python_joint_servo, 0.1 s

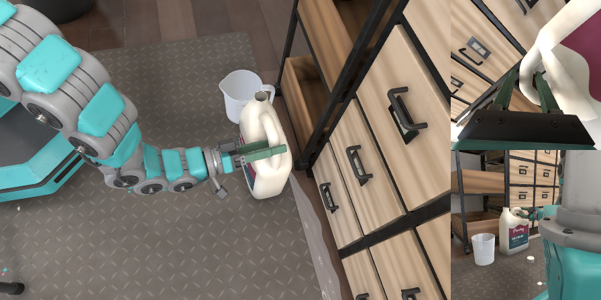R joints -1 26 -6 26 -39 -31 -42, 711 296 258, 64 77 0, -56 47 -68, 41. Torso joints 100. Camera 815 -47 917, -27 36 -89, 82 58 -1
arm.servo_j([-0.010, 0.448, -0.099, 0.453, -0.675, -0.540, -0.729])
arm.gripper.move(0.041)
torso.move(0.100)

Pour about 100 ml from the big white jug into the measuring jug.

arm.servo_j([-0.010, 0.447, -0.099, 0.454, -0.674, -0.539, -0.729])
arm.gripper.move(0.001)
